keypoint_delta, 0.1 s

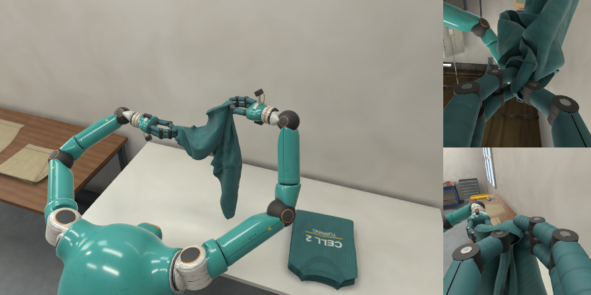R 50 627 1111, -75 10 65, 65 -2 76, 0, tips 0 -6 145, 12 4 147, -12 4 147. L -172 772 1139, 93 7 -36, 36 0 93, 0, tips 0 5 147, 12 -6 147, -12 -5 148. Base. Camera 1319, 1 60 80, 100 -2 0

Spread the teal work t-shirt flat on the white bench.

R501511500495498494494498495t500528482i500478487m500477487 L489472502499499499499499499t500481490i500514493m500516493 B500500500
